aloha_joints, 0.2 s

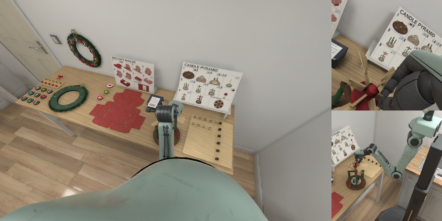R joints -20 5 132 -17 -98 21, 536 122 283, 8 3 -100, 98 -15 8, 0, tips 20 47 148, 22 65 150, 8 54 75, -13 52 68. Torso joints 784. Base. Camera 100 22 936, 57 18 -80, 30 -95 0
[-0.351, 0.088, 2.306, -0.299, -1.714, 0.372, 0.00, 0.020, 0.047, 0.148, 0.022, 0.065, 0.150, 0.008, 0.054, 0.075, -0.013, 0.052, 0.068, 0.784, 0.000, 0.000, 0.000]

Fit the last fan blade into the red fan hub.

[-0.352, 0.088, 2.306, -0.300, -1.715, 0.372, 0.00, 0.022, 0.055, 0.145, 0.023, 0.057, 0.148, 0.008, 0.054, 0.075, -0.013, 0.051, 0.068, 0.784, 0.000, 0.000, 0.000]
